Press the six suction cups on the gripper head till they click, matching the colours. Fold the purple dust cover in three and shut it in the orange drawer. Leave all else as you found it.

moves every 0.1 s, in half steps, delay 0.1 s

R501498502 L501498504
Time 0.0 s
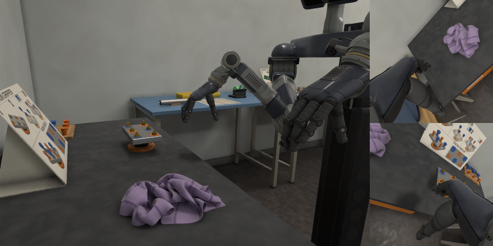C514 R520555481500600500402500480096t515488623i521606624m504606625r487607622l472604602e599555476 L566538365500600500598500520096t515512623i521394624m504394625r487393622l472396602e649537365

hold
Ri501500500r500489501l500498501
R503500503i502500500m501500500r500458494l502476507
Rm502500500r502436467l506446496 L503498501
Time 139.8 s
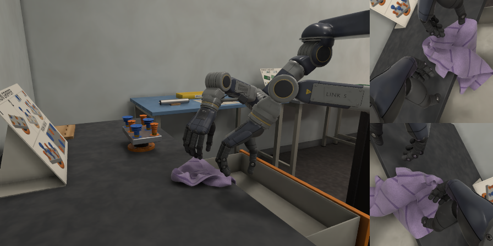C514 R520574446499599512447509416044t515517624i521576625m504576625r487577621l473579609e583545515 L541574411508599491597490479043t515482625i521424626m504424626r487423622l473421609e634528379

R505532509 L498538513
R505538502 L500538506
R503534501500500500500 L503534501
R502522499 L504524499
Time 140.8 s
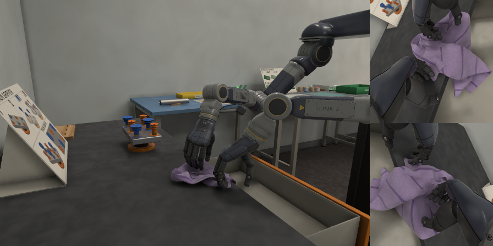C514 R520584447499599512453510412044t515517624i521576625m504576625r487577621l473579609e585548517 L540584414509599491597489476043t515482625i521424626m504424626r488423622l473421609e634532382

L502500499
R503500501 Li499499499
L502500499
R503498501
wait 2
Li501500501
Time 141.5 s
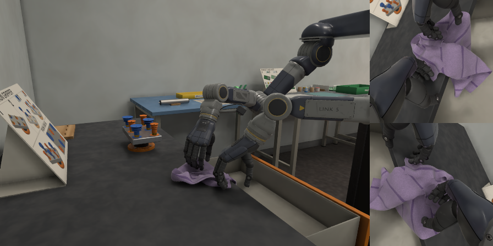C514 R520584447499599512453510412044t515517624i521576625m504576625r487577621l473579609e585548517 L540584413509599491597489476044t515483625i520424625m504424626r488423622l473421609e634532382

R503502501 L503500501
R503504501 L503502501
R503504501
R501504502 L503504497
R496504506 L502504489i500499500
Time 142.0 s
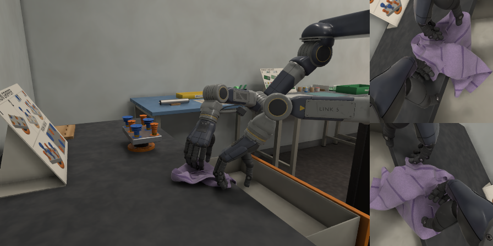C514 R521584447499599512453510412044t515517624i521576625m504576625r487577621l473579609e586548517 L540584413508599491597490477043t515483625i521424625m504424626r488423622l473421609e634532382

R491504512 L503504478
R485504518 L504502464
R482504521 L503502454
R481504524 L502502452
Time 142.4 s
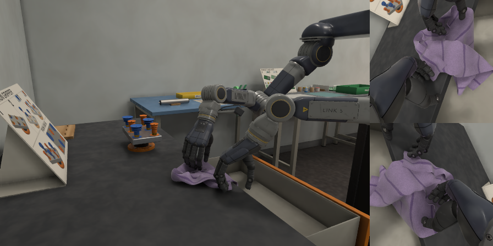C514 R519585449498599512453510412044t515517624i521576625m504576625r487577621l473579609e585548517 L541584409508599491597490476044t515483625i521424625m504424626r488423622l473421609e635532381

R481504524 L502502452
R483504523i500501501 L502502452
R483504523 L501500451
R481504524 L502500452
